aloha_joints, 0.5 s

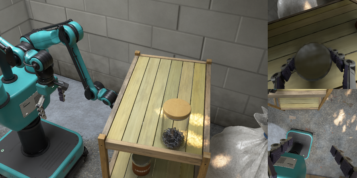R joints -1 4 120 0 90 1, 443 -171 286, 0 0 -100, 0 -100 0, 116. L joints -8 66 159 -14 45 19, 751 117 15, 72 7 -69, 9 -100 0, 95. Torso joints 25. Camera 1157 -829 1123, -34 70 -62, 90 44 0
[-0.145, 1.145, 2.767, -0.242, 0.792, 0.337, 0.82, -0.018, 0.073, 2.088, 0.000, 1.570, 0.018, 1.00, 0.025]

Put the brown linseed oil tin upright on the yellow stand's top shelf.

[-0.148, 1.128, 2.780, -0.244, 0.793, 0.340, 1.00, -0.018, 0.073, 2.088, 0.000, 1.570, 0.018, 1.00, 0.025]
